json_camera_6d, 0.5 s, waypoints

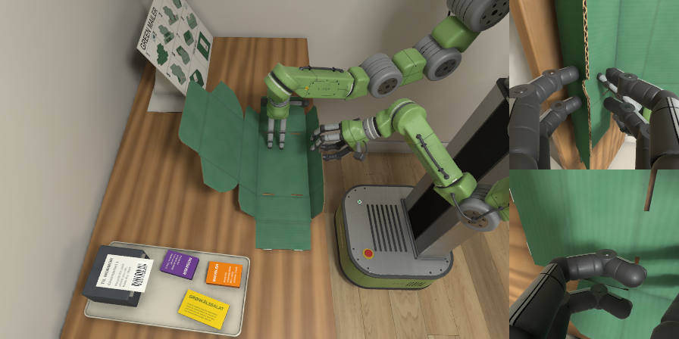R 70 -174 1114, 0 21 98, -3 98 -21, 66, tips 18 25 94, 18 107 125, -18 104 127, -18 22 98. L 188 -67 994, -79 27 56, -61 -49 -63, 27, tips 18 19 147, 18 -23 147, -18 -22 147, -18 19 147. Base. Camera 867, 0 -55 -83
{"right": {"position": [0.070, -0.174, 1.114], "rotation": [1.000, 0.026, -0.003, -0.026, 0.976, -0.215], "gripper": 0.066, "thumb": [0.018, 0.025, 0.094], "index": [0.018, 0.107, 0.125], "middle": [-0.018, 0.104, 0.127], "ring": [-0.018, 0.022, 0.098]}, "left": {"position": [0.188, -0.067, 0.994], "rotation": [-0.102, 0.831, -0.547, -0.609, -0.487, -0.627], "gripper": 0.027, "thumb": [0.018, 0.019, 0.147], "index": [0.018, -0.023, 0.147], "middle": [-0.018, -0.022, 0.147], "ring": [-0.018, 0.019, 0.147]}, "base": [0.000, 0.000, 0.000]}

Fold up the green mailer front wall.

{"right": {"position": [0.073, -0.171, 1.122], "rotation": [1.000, 0.013, -0.010, -0.015, 0.986, -0.166], "gripper": 0.050, "thumb": [0.018, 0.023, 0.094], "index": [0.018, 0.100, 0.132], "middle": [-0.018, 0.102, 0.129], "ring": [-0.018, 0.022, 0.098]}, "left": {"position": [0.133, -0.070, 0.993], "rotation": [-0.102, 0.831, -0.547, -0.650, -0.472, -0.596], "gripper": 0.005, "thumb": [0.018, 0.019, 0.147], "index": [0.018, -0.012, 0.144], "middle": [-0.018, -0.016, 0.146], "ring": [-0.018, 0.019, 0.147]}, "base": [0.000, 0.000, 0.000]}
